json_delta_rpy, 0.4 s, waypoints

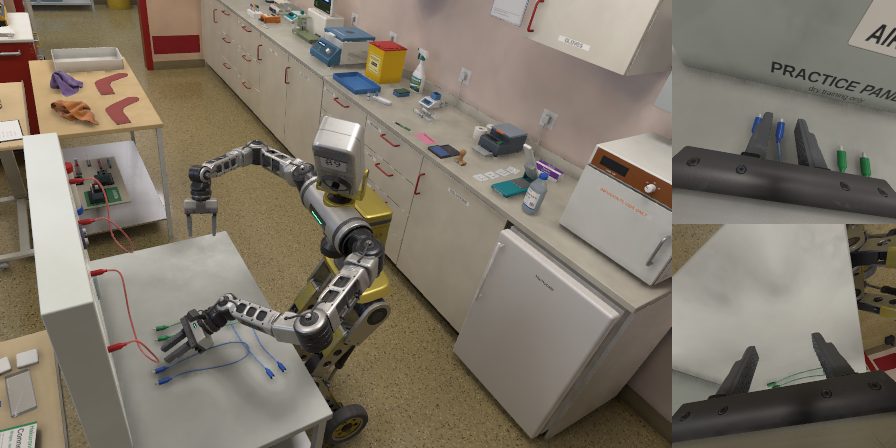R 413 -284 108, 11 39 -91, -96 26 0, 70. L 618 168 70, 86 5 -51, 6 -100 -1, 30. Base. Camera 682 1064 1168, -42 -69 -59, -89 44 11

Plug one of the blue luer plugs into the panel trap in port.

{"right": {"position": {"x": 0.3, "y": 0.3, "z": 0.1}}, "left": {"position": {"x": 21.2, "y": -2.1, "z": -55.3}, "rotation": {"roll": -0.4, "pitch": -0.3, "yaw": 0.0}}, "base": {"forward": -0.1, "left": 0.0, "turn_left": 0.0}}
